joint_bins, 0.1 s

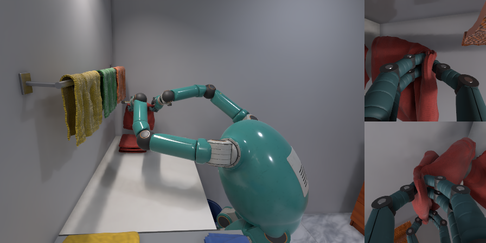R joints 154 36 -100 79 62 -89 -70, 699 -36 1047, 81 -36 -46, -32 38 -87, 2, tips 0 -15 146, 12 4 146, -12 4 147. L joints 113 46 -40 72 -123 53 10, 807 54 1050, 81 -46 -37, 24 -30 92, 3, tips 0 15 146, 12 -5 147, -12 -6 146. Torso joints 297. Base. Camera -167 974 1356, 50 -81 -29, -84 -54 6

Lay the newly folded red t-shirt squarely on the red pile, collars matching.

125 125 127 120 125 132 124 0 128 128 128 128 128 128 128 128 128 127 124 128 118 129 119 123 0 128 128 128 128 128 128 128 128 128 128 128 128 128
